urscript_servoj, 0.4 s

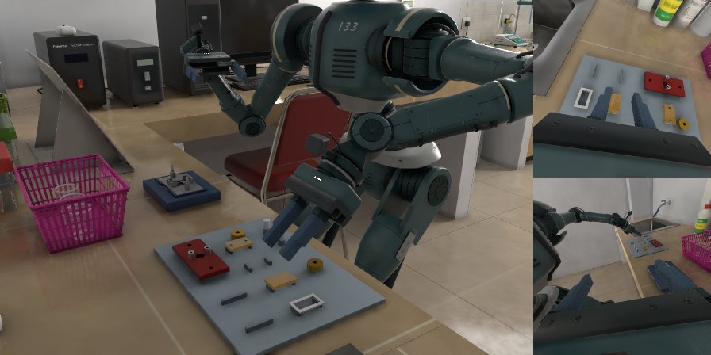R joints 11 28 16 130 -71 89 -36, 338 -153 215, 12 97 -20, 99 -12 3, 110. L joints 86 82 -100 108 -129 36 47, 540 417 74, 76 -1 -65, -1 -100 1, 35. Torso joints 317. Base. Camera 890 946 421, -49 -79 -36, -85 53 -1
servoj([0.1997, 0.4856, 0.2831, 2.2730, -1.2427, 1.5542, -0.6306]) # right
rq_move(0) # right
servoj([1.4978, 1.4295, -1.7430, 1.8838, -2.2531, 0.6210, 0.8150]) # left
rq_move(173) # left
set_torso([0.317])
set_base([0.000, 0.000, 0.0000])

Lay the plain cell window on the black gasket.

servoj([1.4515, 1.4257, -1.7554, 1.8500, -2.3014, 0.5610, 0.8435]) # left
